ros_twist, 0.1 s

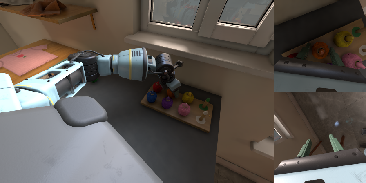R 312 -376 655, 48 0 -87, -87 1 -48, 60. L 642 252 797, 40 -16 -90, -34 -94 1, 64. Base. Head 46 46. Camera 187 58 1263, 49 50 -72, 72 -70 0

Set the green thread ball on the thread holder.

right_twist: {linear: {x: 0.000, y: 0.000, z: 0.000}, angular: {x: 0.00, y: 0.00, z: 0.00}}
right_gripper: {position: 0.060}
left_twist: {linear: {x: 0.000, y: 0.000, z: 0.030}, angular: {x: 0.00, y: 0.00, z: 0.00}}
left_gripper: {position: 0.064}
cmd_vel: {linear: {x: 0.000, y: 0.000}, angular: {z: 0.00}}
head: {pan: 0.00, tilt: 0.00}
